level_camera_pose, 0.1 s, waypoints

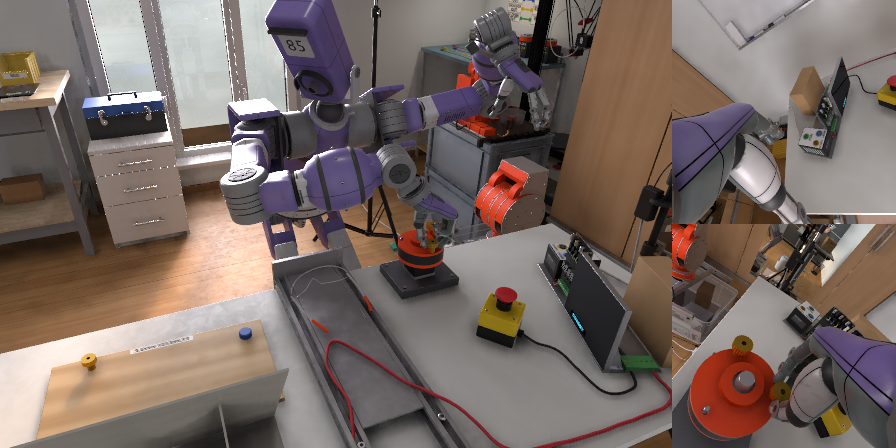R 206 555 879, -1 100 -1, 97 1 23, 20, tips 15 30 124, 24 64 126, 6 64 126, -10 40 64. L 426 353 1104, 0 100 0, -69 0 72, 96, tips 15 12 123, 21 -106 124, 4 -106 125, -13 -107 122. Base. Camera 688, -1 50 87, 100 1 0
R551639470499600499597501523020t500500500i500500500m500500500r500500500 L607588526500600500431500572096t500500500i500500500m500500500r500500500 B500500500

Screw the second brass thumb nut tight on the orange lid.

R551639470500600500592500460005t502511497i499493498m499493497r500500497 L606588526500600500431500572096 B500499499
